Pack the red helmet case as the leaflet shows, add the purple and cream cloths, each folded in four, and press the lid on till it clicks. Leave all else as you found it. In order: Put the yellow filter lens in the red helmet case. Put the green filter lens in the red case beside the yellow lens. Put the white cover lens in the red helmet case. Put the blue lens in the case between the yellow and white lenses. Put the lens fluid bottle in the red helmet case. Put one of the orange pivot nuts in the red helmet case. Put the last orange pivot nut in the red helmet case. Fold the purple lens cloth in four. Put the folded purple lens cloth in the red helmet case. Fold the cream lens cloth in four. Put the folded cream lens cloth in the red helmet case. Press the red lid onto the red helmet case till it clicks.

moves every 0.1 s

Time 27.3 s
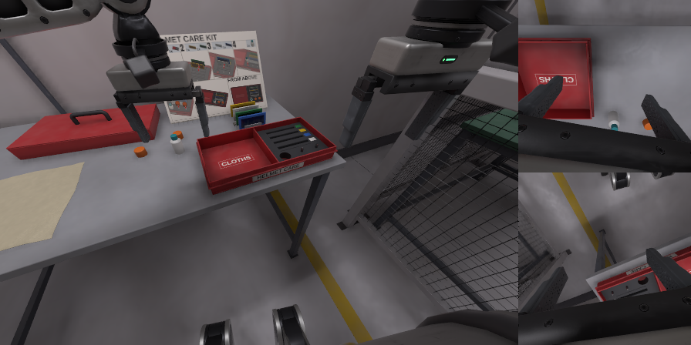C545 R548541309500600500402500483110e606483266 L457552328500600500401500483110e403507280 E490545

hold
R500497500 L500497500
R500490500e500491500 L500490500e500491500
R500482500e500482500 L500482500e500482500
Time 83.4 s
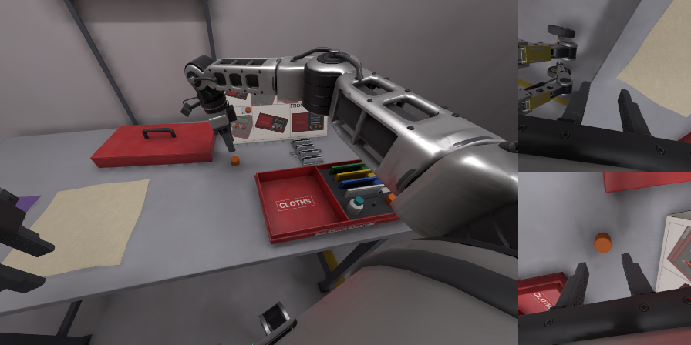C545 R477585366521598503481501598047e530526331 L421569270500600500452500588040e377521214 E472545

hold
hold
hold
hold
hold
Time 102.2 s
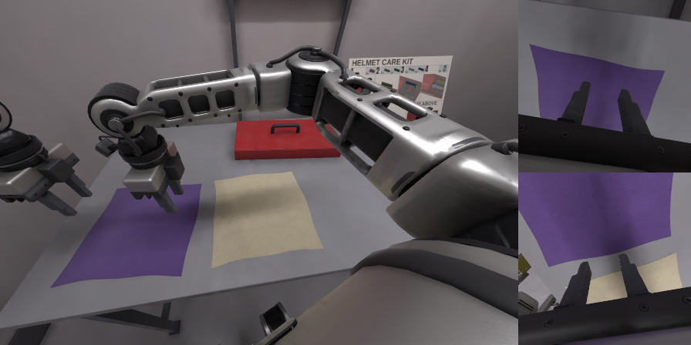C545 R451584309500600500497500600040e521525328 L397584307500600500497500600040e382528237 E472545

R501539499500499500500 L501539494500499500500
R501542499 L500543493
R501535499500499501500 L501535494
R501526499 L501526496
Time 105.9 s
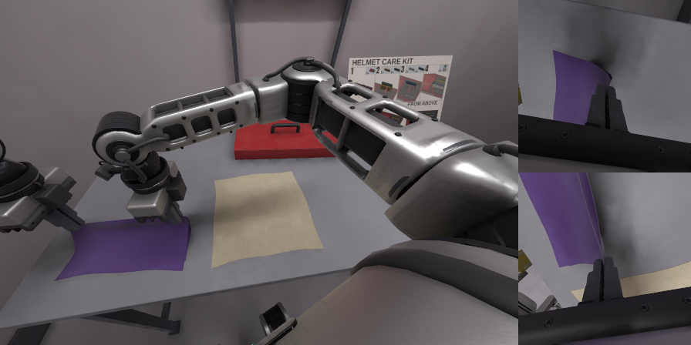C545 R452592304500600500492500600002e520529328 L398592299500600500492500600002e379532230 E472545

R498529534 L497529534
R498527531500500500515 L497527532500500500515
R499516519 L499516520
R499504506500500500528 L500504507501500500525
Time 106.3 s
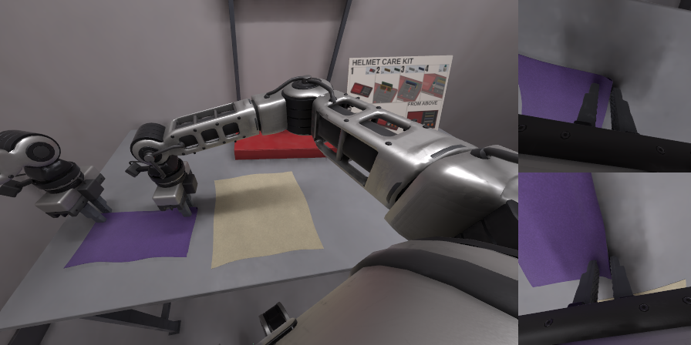C545 R451602316501600500492501600017e521535328 L397602311500600499492501600017e385537241 E472545

R499497500 L500498500
L500498499
R500499500
L500499500
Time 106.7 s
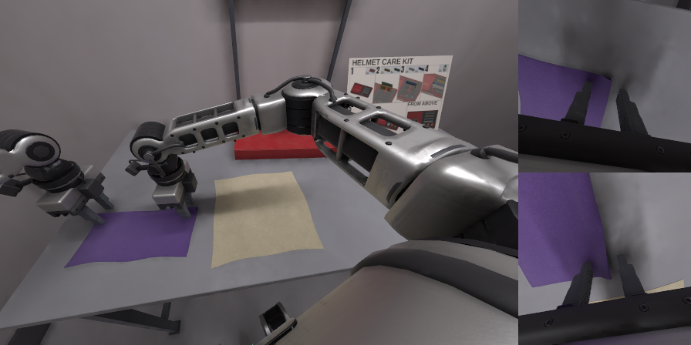C545 R451602316501600500492500600035e521535328 L397602312500600500492500600035e385537241 E472545

hold
hold
R499488500500502501500 L497486498
R496478499500506501507 L493472494500500500503
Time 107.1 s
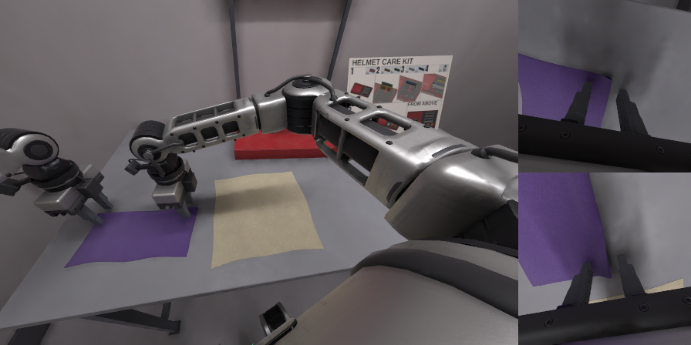C545 R451600316500600500493500600035e522534328 L397599311500600500492500600035e384536241 E472545

R489481498500518500500 L485470485e490483482
R481489498500531499507e482492493 L476475476
R476493498500538500500 L471477472
R476495498500540500507 L473479474
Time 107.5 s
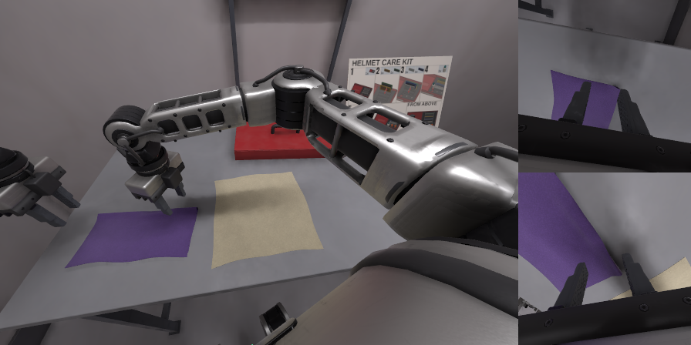C545 R444594316500600500534500594049e515531326 L388588302500600500492500600038e379530231 E472545

R476497497500540500500 L484487484
R476496497500540500507 L495496495500500500503
R476495498501541500500
R476495498501541500507 L500500500
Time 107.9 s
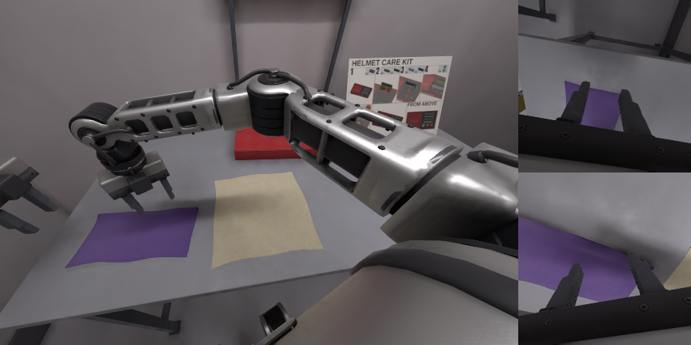C545 R433592314500600500582500557063e505531320 L383584298500600500492500600041e378529226 E472545

R476496497500540501500
R478496498500538501500
R486498499500524500500
hold
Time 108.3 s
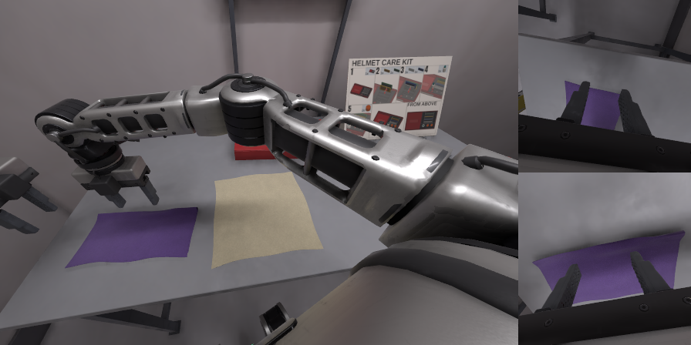C545 R424591313500600500600500509070e496531313 L383584298500600500492500600041e378529226 E472545

hold
hold
R500518498501501500500
R500535497501502500500
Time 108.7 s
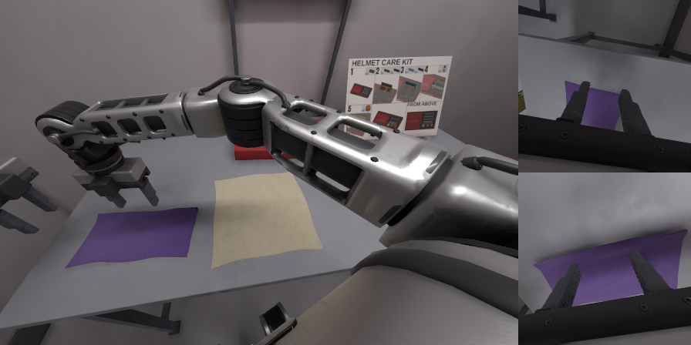C545 R424594313500600500600500507070e496532313 L383584298500600500492500600041e378529226 E472545

R500533497
R500521499500501500500
R500510499
R500503500500500500490
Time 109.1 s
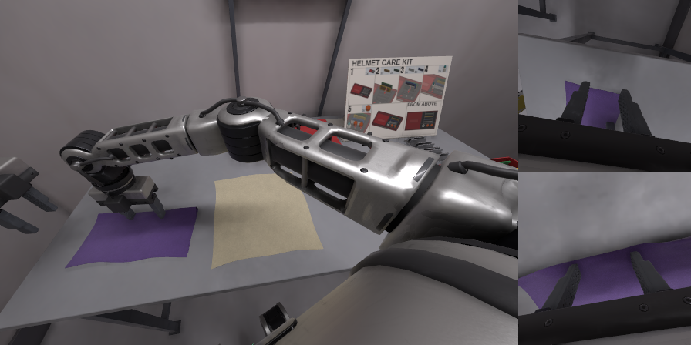C545 R424604312500600500600500505070e495538312 L383584298500600500492500600041e378529226 E472545

R501501501500499500490
R501501501500499500490
R500501500500499500490
R500501500500499500490
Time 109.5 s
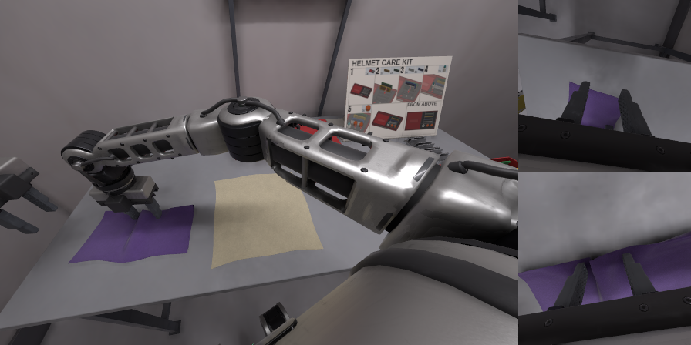C545 R424604312500600500600500507050e495538312 L383584298500600500492500600041e378529226 E472545

R500501500500499500490
R500501500500499500490
R500501501500499500490
R500501500500499500490
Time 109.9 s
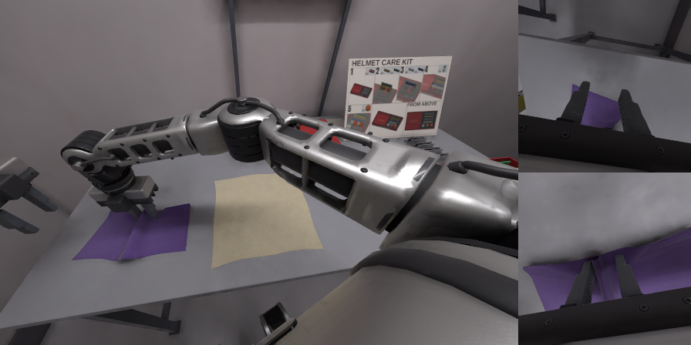C545 R424604312500600500600500508030e496538312 L383584298500600500492500600041e378529226 E472545

R500501500500500500490
R501500500500500500497
R501497499500499500508
R500495496
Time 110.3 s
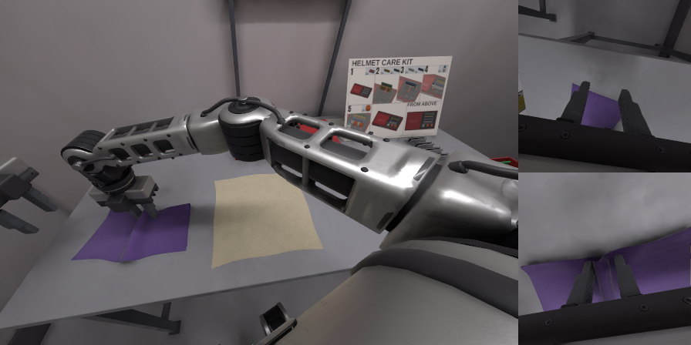C545 R425603312500600500600500509028e496537312 L383584298500600500492500600041e378529226 E472545

R501495486500500500500
R502498477
R503500473
R502501474500500500486
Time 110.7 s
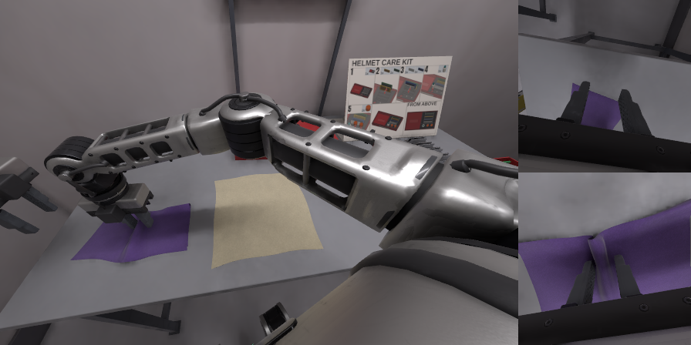C545 R425602303500600500600500509028e496536313 L383584298500600500492500600041e378529226 E472545

R501502483
R501503493
hold
R500501500
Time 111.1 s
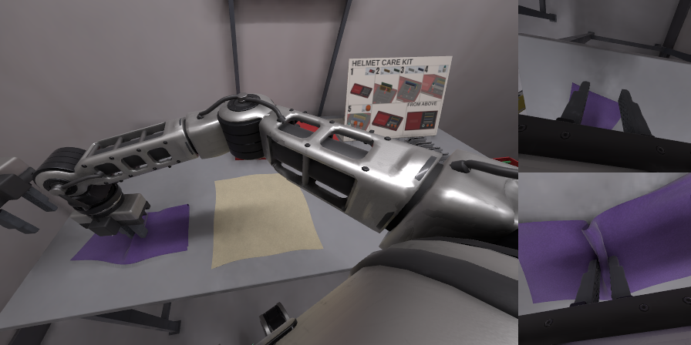C545 R426603299500600501600500509014e496536312 L383584298500600500492500600041e378529226 E472545

R500500500500500500493
R500500500500500500493
R500500501500500500495
hold
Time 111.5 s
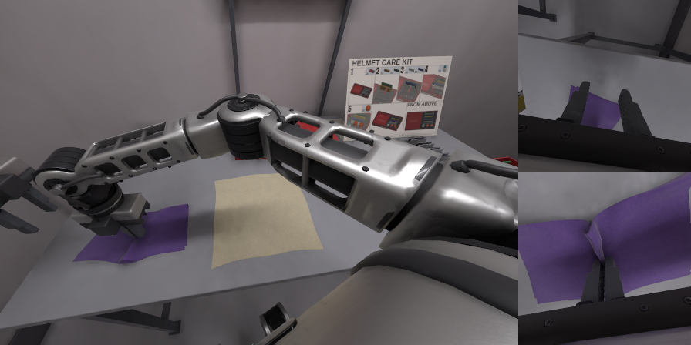C545 R426603299500600500600500509003e496536312 L383584298500600500492500600041e378529226 E472545

hold
hold
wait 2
R500481500
R500461500
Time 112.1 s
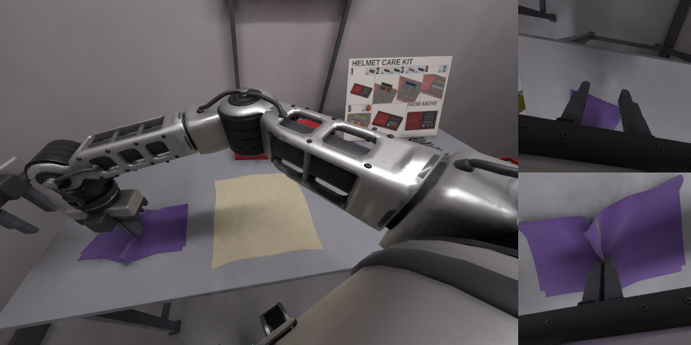C545 R426597299499600501600500509003e496535313 L383584298500600500492500600041e378529226 E472545

R500454499
R500455499
R501455500
R503457501
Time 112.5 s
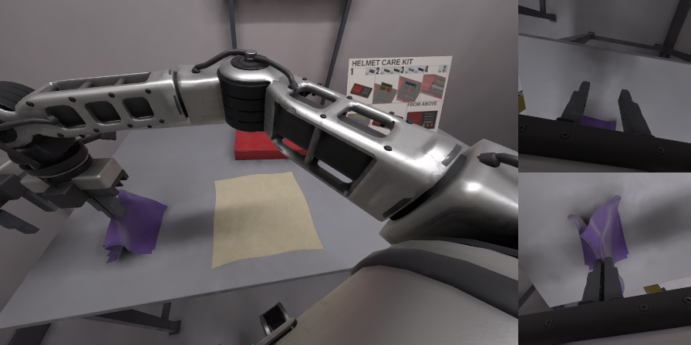C545 R426577299499600501600501509003e497524313 L383584298500600500492500600041e378529226 E472545

R511465502
R521475503
R534486505
R543494506
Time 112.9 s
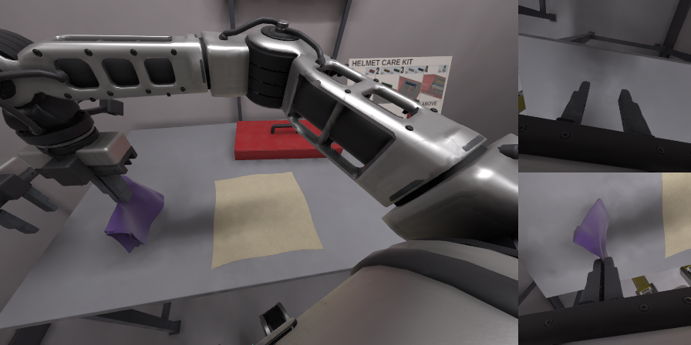C545 R438568301499600501600501509003e505517319 L383584298500600500492500600041e378529226 E472545

R548498507499499499500
R550500507
R550501507
R550501507
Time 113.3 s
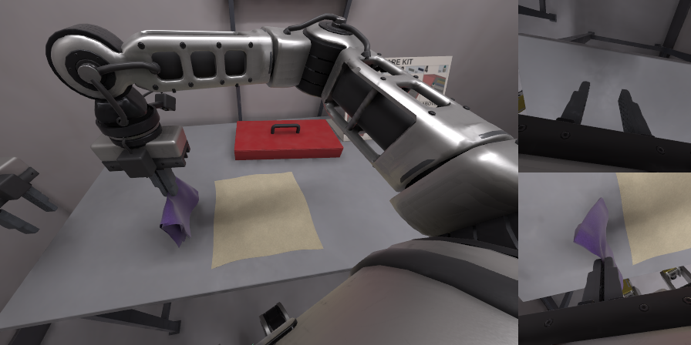C545 R459567304499600500599501510003e524517328 L383584298500600500492500600041e378529226 E472545

R550501507
R551501507
R551501507500499499500
R550501507
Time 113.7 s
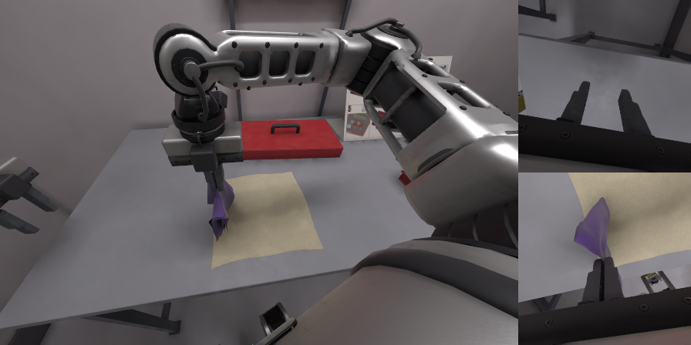C545 R482567307500600501599500511003e546518332 L383584298500600500492500600041e378529226 E472545

R550501507
R550501507
R550501507500499500500
R550501507
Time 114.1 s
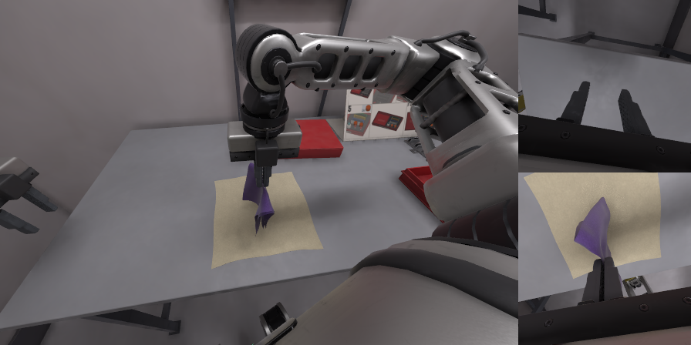C545 R504568310499600501599501512003e570521329 L383584298500600500492500600041e378529226 E472545

R549500509
R547500512
R547500516499499499500
R548500518
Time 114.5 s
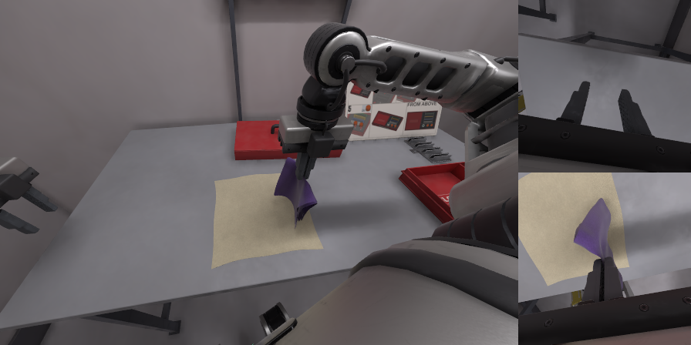C545 R525568316499600500599501513003e594526317 L383584298500600500492500600041e378529226 E472545

R550500516
R552500512
R553500506
R553500502e531511449
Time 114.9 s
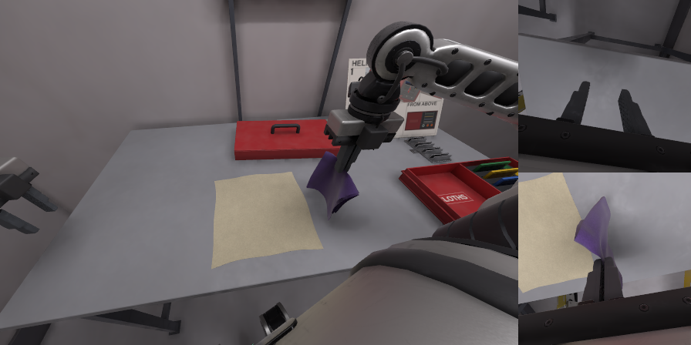C545 R548568320499600500599501512003e612530296 L383584298500600500492500600041e378529226 E472545

R551501497501499499500e523514448
R549500495e518515451
R549500498500499500500e512505454
R550501504e509492457
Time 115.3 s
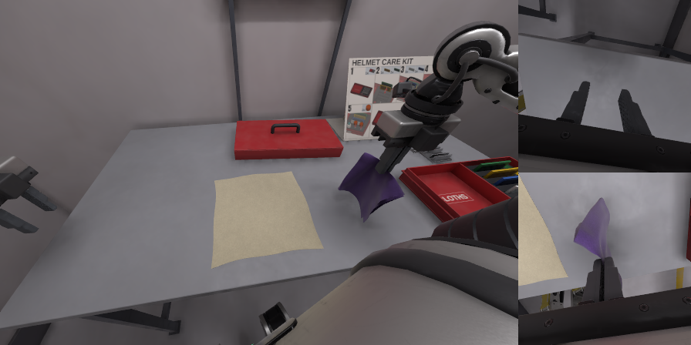C545 R571568320499600500599501513003e620535274 L383584298500600500492500600041e378529226 E472545

R550501507e506484462
R550500507
R550500507500499499500e500476472
R550500508e499476479
